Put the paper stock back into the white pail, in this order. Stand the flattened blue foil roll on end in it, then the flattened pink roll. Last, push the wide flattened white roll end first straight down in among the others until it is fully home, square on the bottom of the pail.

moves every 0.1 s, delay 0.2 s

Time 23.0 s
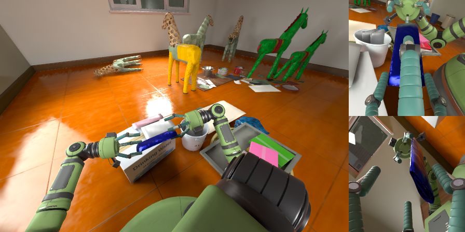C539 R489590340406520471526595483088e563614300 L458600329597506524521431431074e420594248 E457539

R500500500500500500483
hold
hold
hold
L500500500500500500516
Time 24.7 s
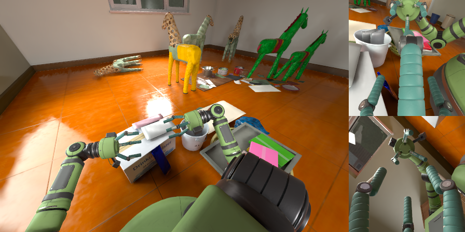C539 R489590340406520471526595483071e562614299 L458600329597506524521431431090e420595248 E457539

hold
hold
hold
R499502500500500498500 L496499495
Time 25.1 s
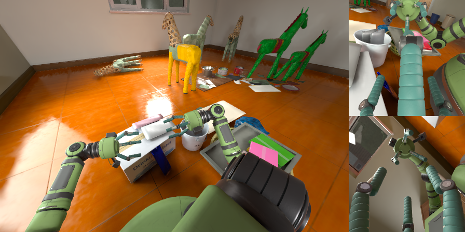C539 R489590340406520471526595483071e562614299 L458600329597506524521431431090e420595248 E457539

R498503500499501495503 L490498489e489505488
R496506500499502490500 L481496478e481509478
R494508500498503485504 L473494470
R493511499498503482500 L469493464
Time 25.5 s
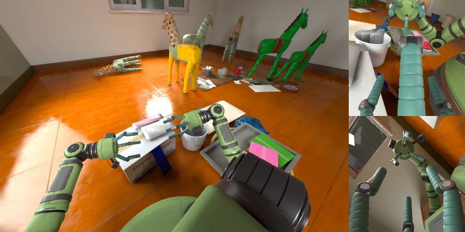C539 R489590340407522471528594483072e563614300 L457600327597506524521431431090e419595246 E457539

R493512499497503480500 L468493464
R493512499497503479500 L475494471
R492511500497503479504 L483496480
R492512500497503479500 L492498490
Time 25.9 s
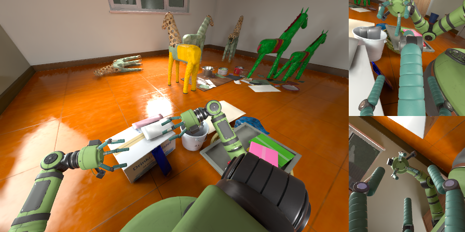C539 R486594339413541474546586479076e567609304 L447597316597506524522431431090e411600235 E457539

R493512499497503480500
R494511499497503479500 L499500499
R494511499497503479504
R493511500497504479500
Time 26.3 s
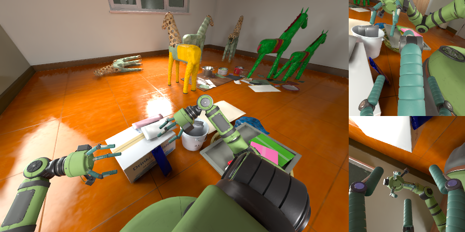C539 R483598339426562475567570474080e569601313 L442596310597506524521431431090e408601230 E457539

R494512499497504480500
R495513499499505480500
R496515499500506481500
R498517498502508482500
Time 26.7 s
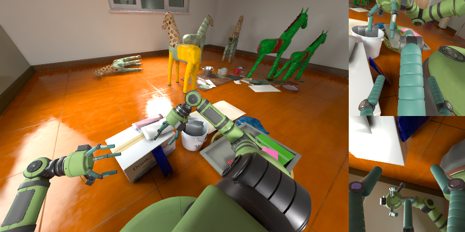C539 R481603339444579475582548468084e566592323 L442596310597506524521431431090e408601230 E457539

R499520497504509482500e489492511
R499521496505510483500e491491510
R500522496506511483500e489489511
R501522496506511483500e486491510
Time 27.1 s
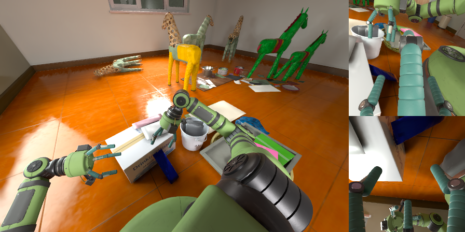C539 R480609338462591481588528461084e561588329 L442596310597506524521431431090e408600230 E457539

R501521496506511483500e483494510
R500520496505510484500e480496509
R500518496505509485500e480496509
R500514497504507489500e484498506
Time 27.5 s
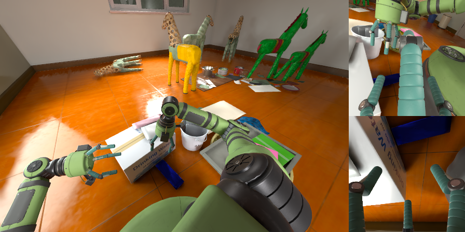C539 R480617337482598492586512450084e556585332 L442596310597506524521431431090e408600230 E457539

R500509498503505492500e489497505
R500505500e494499502
hold
hold
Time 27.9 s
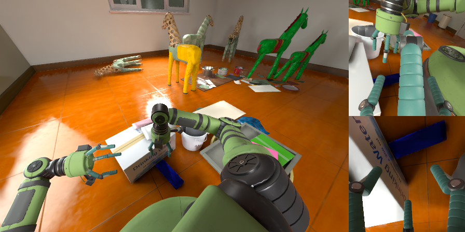C539 R480623335497600499581502442084e549584335 L442596310597506524521431431090e408601230 E457539

hold
R501501499500502501500
R502504498500505502503e507496500
R503507497500510503500e512495499
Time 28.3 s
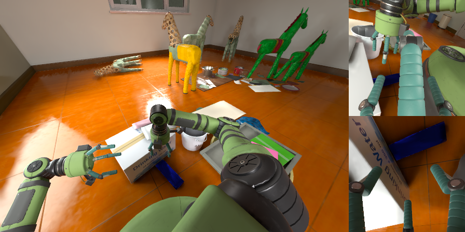C539 R480623336498600499581501441084e549584335 L442596310597506524521431431090e408601230 E457539

R504510496501514504500e516498496
R505513494501518505500
R506514494501520506504
R506515494501520507500
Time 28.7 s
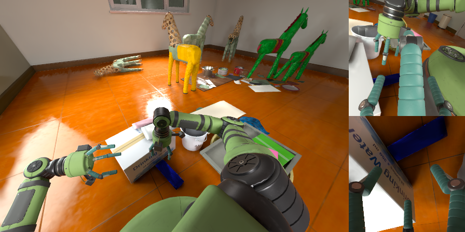C539 R481626334494600500572505431084e552583335 L442596310597506524521431431090e408601230 E457539

R506514495501520507500
R505515495501520506500
R505515495501520506500
R504517496501520506500
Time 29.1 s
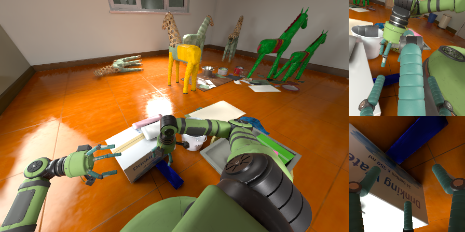C539 R484632332486599504551511415088e560584331 L442597310597506524521431431090e408601230 E457539

R503519498501520506500
R502520499501520506500
R502521499502520506500
R502521499502520506500
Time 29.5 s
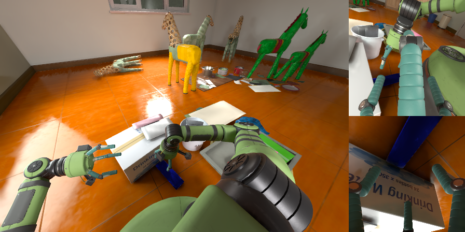C539 R485638331480598510526515405088e565585328 L442597310597506524521431431090e408601230 E457539

R501521499501520507500
R501521500501520507500
R501521500501520506500
R502521500501519506500
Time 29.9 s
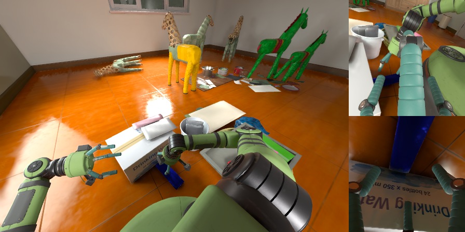C539 R485646331476595517500518402088e569588324 L442597310597506524521431431090e408601230 E457539

R502519500501517505500
R501514500501513504500
R500509500501509503500
R500504500501505502500
